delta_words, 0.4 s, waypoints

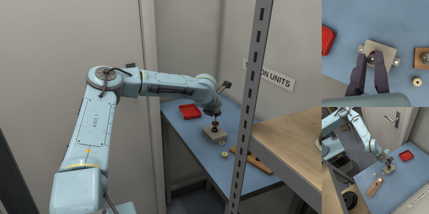R 203 488 810, 41 78 48, 76 1 -65, 15. Camera 609, -2 49 87, 100 5 0

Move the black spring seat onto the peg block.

R right 15 up 20 near 26 cw 4 close 15
